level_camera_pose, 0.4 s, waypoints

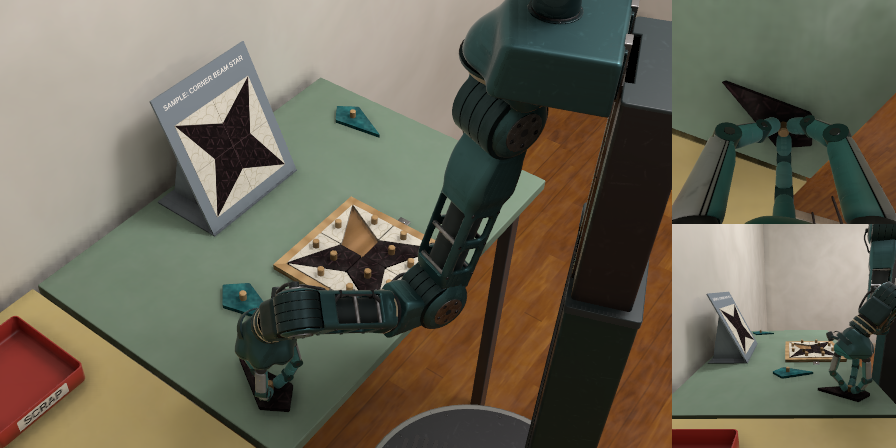R -112 1266 932, 0 100 0, 77 0 -64, 11, tips 0 -14 151, 11 7 151, -11 7 151. Base. Camera 1290, 0 69 72, 100 0 0
R472817483500600500577500436011t500500500i500500500m500500500 B500500500

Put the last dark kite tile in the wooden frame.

R472816483500600500577500436000t500517492i479488486m521488486
